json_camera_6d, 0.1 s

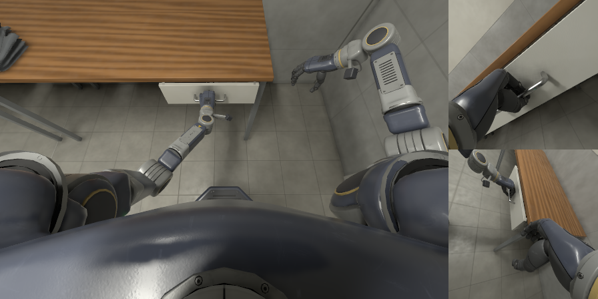R 320 -258 637, 0 36 93, -87 -47 18, 61, tips 15 9 124, 21 85 125, 4 85 125, -13 85 122, -28 87 109. L -65 -268 849, 0 -24 97, 0 97 24, 0, tips 13 -42 123, 22 -46 124, 5 -48 123, -12 -51 120, -27 -51 109. Base. Head 0 69. Camera 1379, 0 -36 -93
{"right": {"position": [0.320, -0.258, 0.637], "rotation": [-0.499, 0.808, -0.313, -0.867, -0.466, 0.178], "gripper": 0.061, "thumb": [0.015, 0.009, 0.124], "index": [0.021, 0.085, 0.125], "middle": [0.004, 0.085, 0.125], "ring": [-0.013, 0.085, 0.122], "little": [-0.028, 0.087, 0.109]}, "left": {"position": [-0.065, -0.268, 0.849], "rotation": [1.000, 0.002, -0.001, -0.002, 0.970, 0.245], "gripper": 0.000, "thumb": [0.013, -0.042, 0.123], "index": [0.022, -0.046, 0.124], "middle": [0.005, -0.048, 0.123], "ring": [-0.012, -0.051, 0.120], "little": [-0.027, -0.051, 0.109]}, "base": [0.000, 0.000, 0.000], "head": [-0.001, 1.201]}

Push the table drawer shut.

{"right": {"position": [0.320, -0.258, 0.638], "rotation": [-0.499, 0.808, -0.313, -0.867, -0.466, 0.178], "gripper": 0.060, "thumb": [0.014, 0.008, 0.124], "index": [0.021, 0.084, 0.125], "middle": [0.005, 0.084, 0.125], "ring": [-0.013, 0.085, 0.122], "little": [-0.027, 0.087, 0.109]}, "left": {"position": [-0.065, -0.279, 0.849], "rotation": [1.000, 0.002, -0.001, -0.002, 0.971, 0.239], "gripper": 0.000, "thumb": [0.019, -0.071, 0.108], "index": [0.019, -0.033, 0.117], "middle": [0.004, -0.045, 0.121], "ring": [-0.012, -0.051, 0.120], "little": [-0.027, -0.051, 0.108]}, "base": [0.000, 0.000, 0.000], "head": [0.000, 1.199]}
